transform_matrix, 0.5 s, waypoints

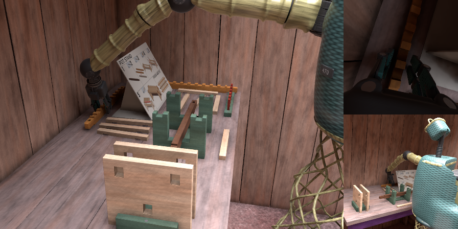R 886 -617 32, -13 -38 -91, -95 31 1, 45. Base. Camera 767 848 621, -13 -91 -40, -99 14 0
matrix: -0.285 -0.949 -0.133 0.886 -0.869 0.314 -0.382 -0.617 0.405 0.006 -0.914 0.032; gripper: 0.045
base: 0.000 0.000 0.000

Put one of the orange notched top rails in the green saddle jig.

matrix: -0.285 -0.949 -0.133 0.887 -0.869 0.314 -0.382 -0.617 0.404 0.007 -0.915 0.031; gripper: 0.000
